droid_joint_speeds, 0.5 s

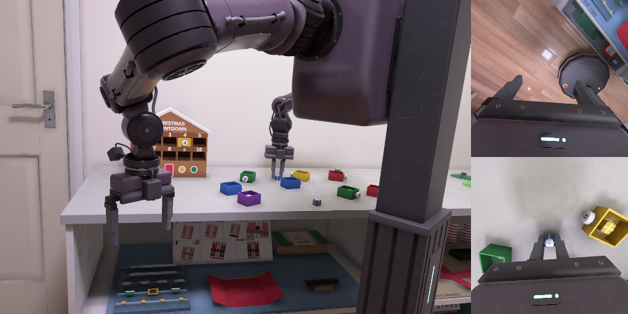R joints 80 51 -112 67 -60 5 -26, 518 -403 18, 0 0 -100, -71 -70 0, 20. L joints -52 73 29 124 -75 -22 110, 270 388 72, 0 0 -100, 0 -100 0, 110. Torso joints 767. Base. Camera -324 771 372, 66 -72 -20, -73 -68 6

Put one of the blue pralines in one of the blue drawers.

[0.10, 0.08, 0.02, 0.13, -0.10, -0.03, 0.01, 0.84, 0.00, 0.00, 0.00, 0.00, 0.00, 0.00, 0.00, 0.00, 0.000, 0.000, 0.000, 0.000]
